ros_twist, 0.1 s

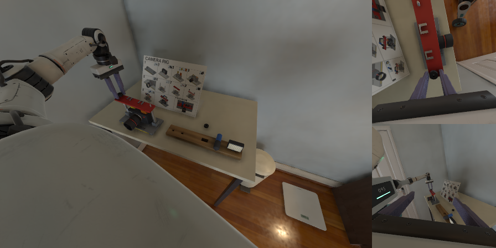R 434 -165 1195, 2 100 -7, 94 -4 -34, 128. L 362 685 968, -1 0 -100, -99 -17 1, 35. Base. Head 38 48. Camera 132 49 1362, 53 41 -74, 62 -79 0

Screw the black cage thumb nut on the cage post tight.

right_twist: {linear: {x: 0.000, y: 0.000, z: 0.000}, angular: {x: 0.00, y: 0.00, z: 0.00}}
right_gripper: {position: 0.128}
left_twist: {linear: {x: 0.000, y: 0.000, z: 0.000}, angular: {x: 0.00, y: 0.01, z: 2.21}}
left_gripper: {position: 0.035}
cmd_vel: {linear: {x: 0.000, y: 0.000}, angular: {z: 0.00}}
head: {pan: 0.00, tilt: 0.00}
